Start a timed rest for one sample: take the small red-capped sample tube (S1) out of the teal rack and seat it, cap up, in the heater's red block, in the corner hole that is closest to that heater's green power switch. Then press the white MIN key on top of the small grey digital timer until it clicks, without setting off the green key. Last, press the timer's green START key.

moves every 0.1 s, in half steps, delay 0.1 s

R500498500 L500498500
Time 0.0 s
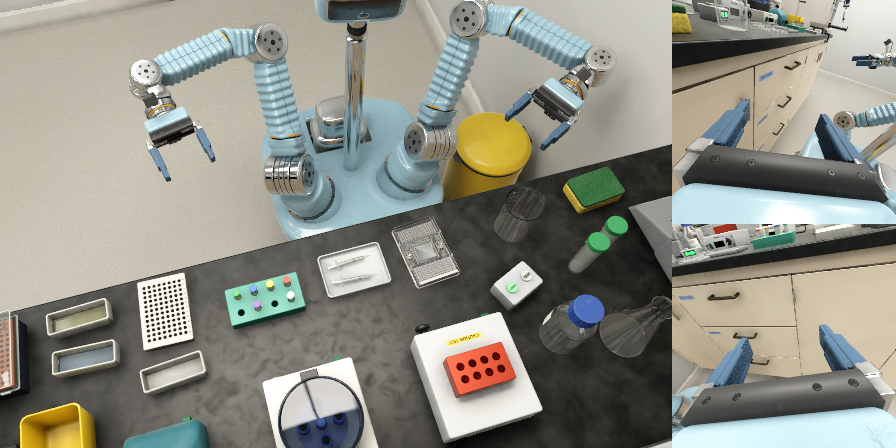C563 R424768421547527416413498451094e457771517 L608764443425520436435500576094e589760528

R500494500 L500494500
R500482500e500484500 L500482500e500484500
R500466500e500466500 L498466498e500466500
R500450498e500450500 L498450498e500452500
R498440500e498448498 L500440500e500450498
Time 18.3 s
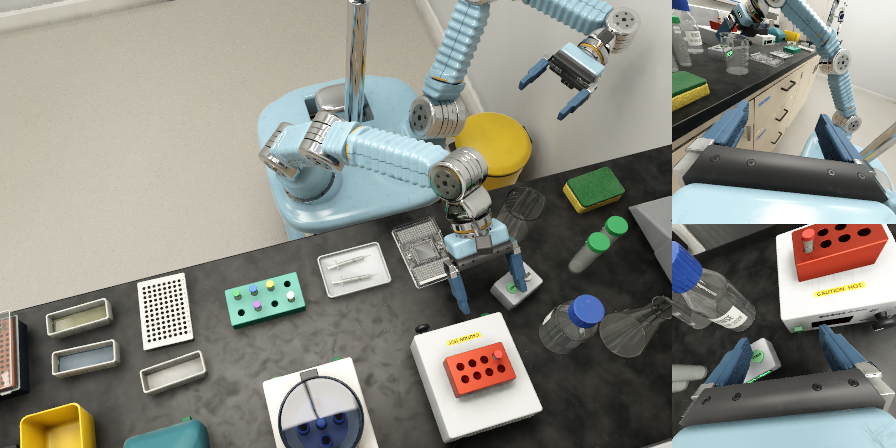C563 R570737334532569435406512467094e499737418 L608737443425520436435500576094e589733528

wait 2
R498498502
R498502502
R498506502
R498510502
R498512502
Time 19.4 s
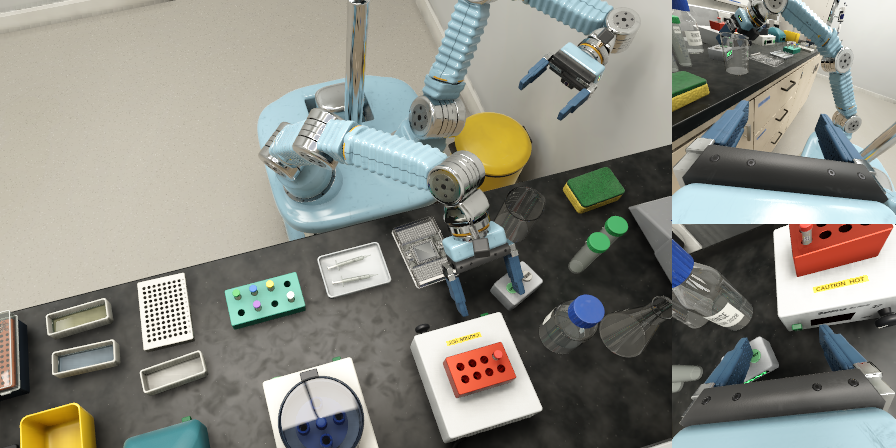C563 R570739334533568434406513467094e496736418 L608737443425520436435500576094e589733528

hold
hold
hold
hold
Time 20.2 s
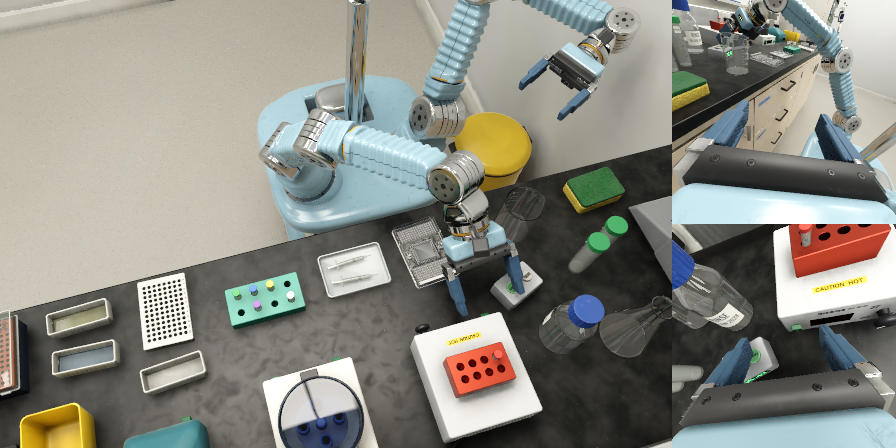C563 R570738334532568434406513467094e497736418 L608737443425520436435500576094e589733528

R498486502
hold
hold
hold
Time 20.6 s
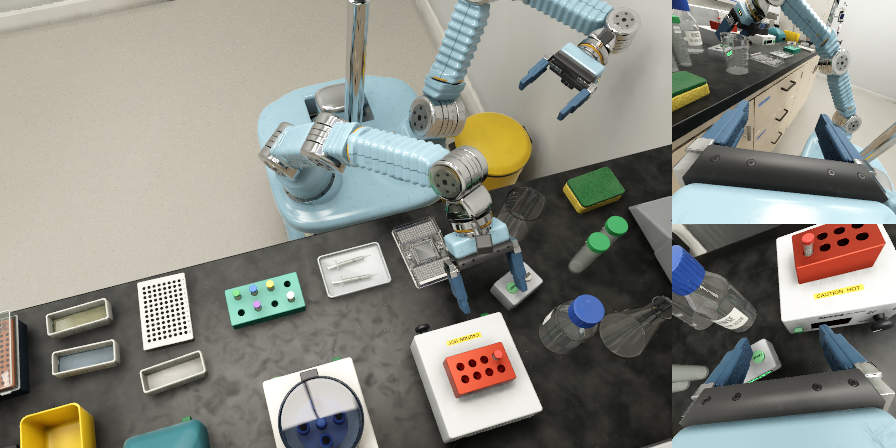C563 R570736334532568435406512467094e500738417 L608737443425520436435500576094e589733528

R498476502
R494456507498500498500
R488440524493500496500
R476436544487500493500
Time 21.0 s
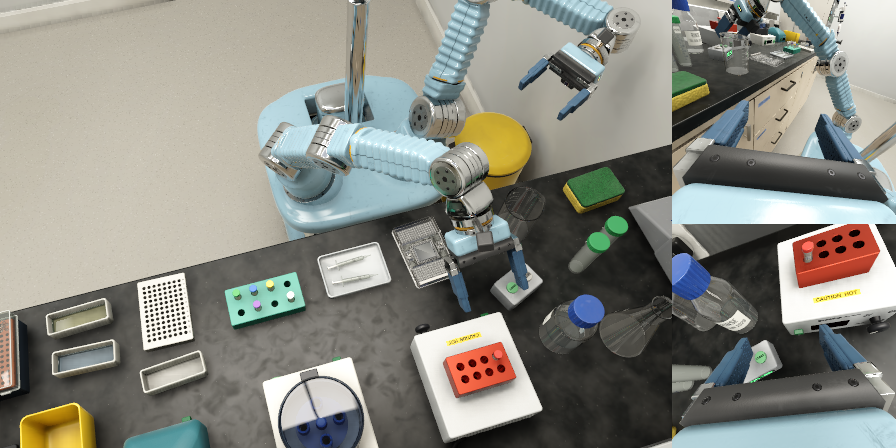C563 R570732335532568435406513467094e503740417 L608737443425520436435500576094e589733528

R465436562482500490500
R462446567480500489500
R470460559483498492500
R478472542489498495500
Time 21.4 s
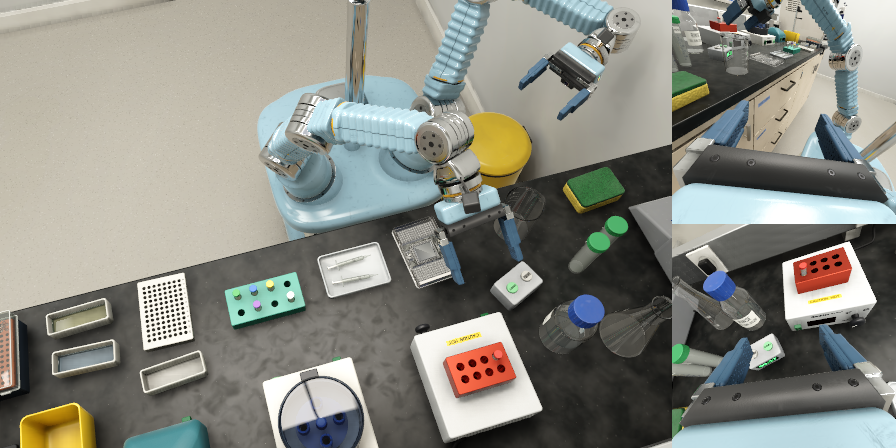C563 R565722344536560428407514466094e490730426 L608737443425520437435500576094e589733528

R489484520495500497500
R494492509
hold
hold
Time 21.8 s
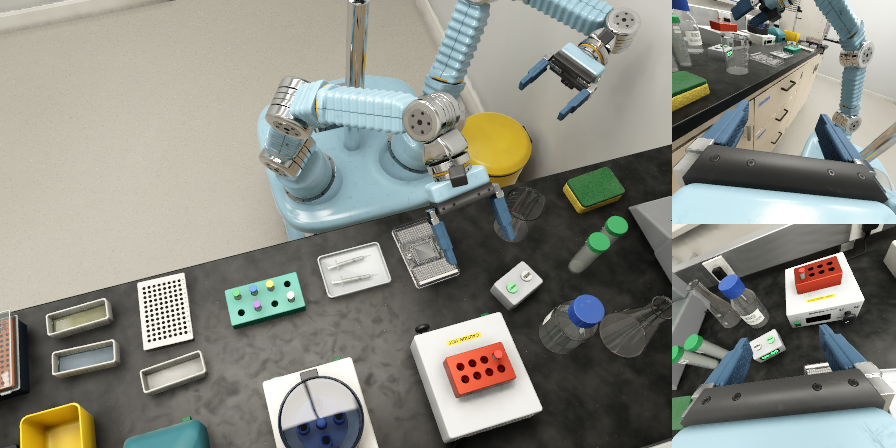C563 R563718349537555425408514465094e483727431 L608737443425520437435500576094e589733528

hold
hold
hold
hold
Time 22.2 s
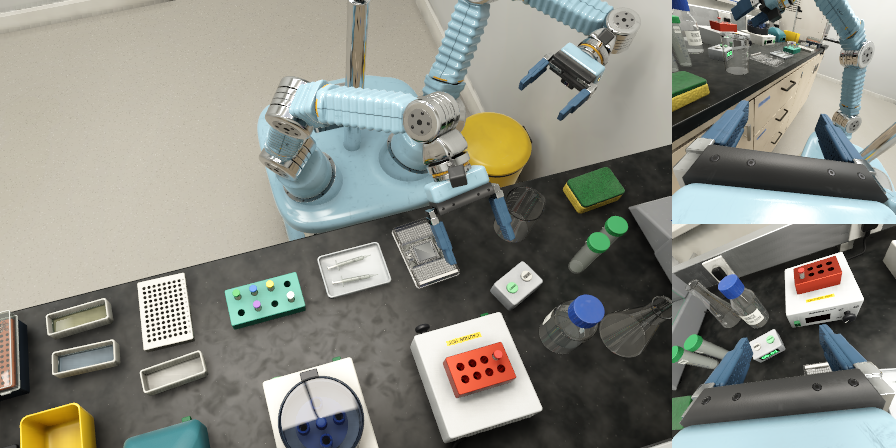C563 R562718349537555425408514465094e482727431 L608737443425520437435500576094e589733528

hold
hold
hold
hold
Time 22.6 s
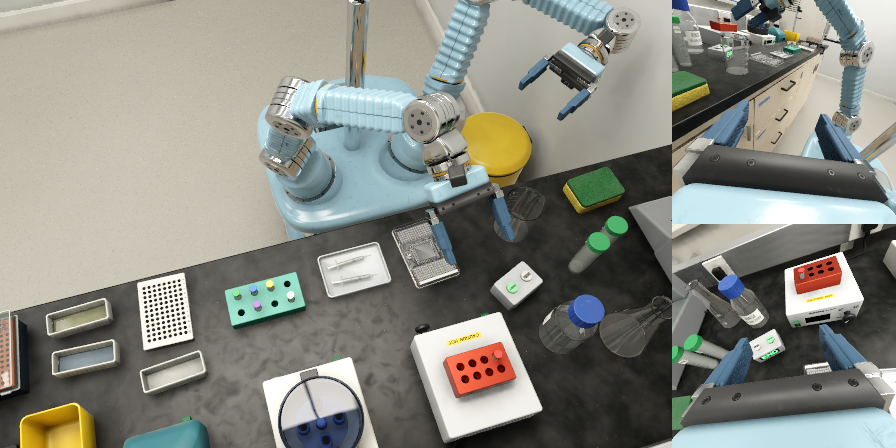C563 R562718349537555425408515465094e482727431 L608737443425520437435500576094e589733528

hold
hold
hold
hold
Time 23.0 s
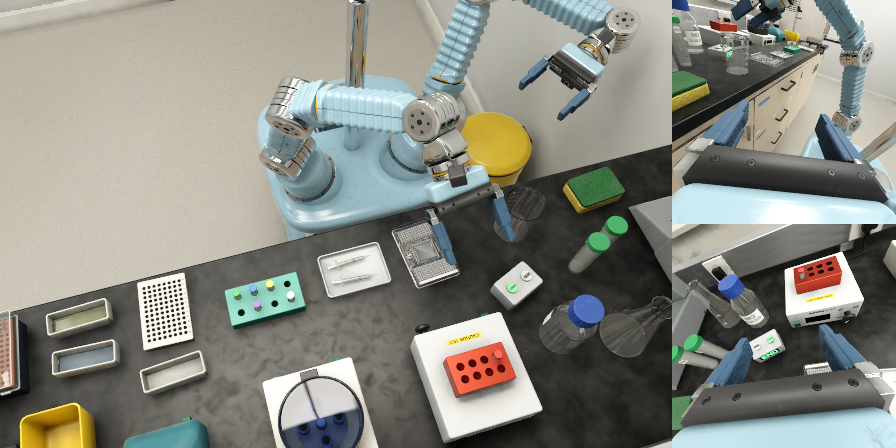C563 R562718349537555425408514465094e483727431 L608737443425520437435500576094e589733528

done
